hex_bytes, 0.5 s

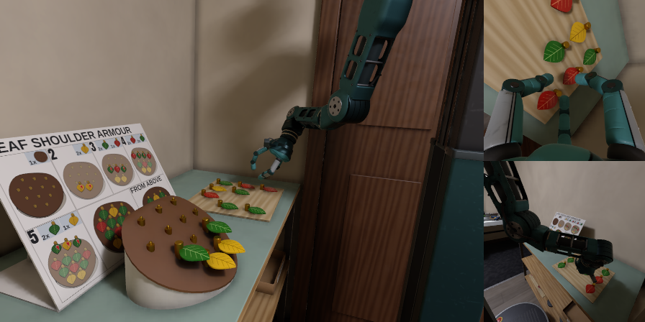R 82 270 1038, -56 80 19, -9 -29 95, 42, tips 0 -29 152, 25 15 153, -26 15 153. Base. Camera 356, 1 22 98, 100 -5 0

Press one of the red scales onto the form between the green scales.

69E8C99198057EA811B73800800800800800800800800800800800800
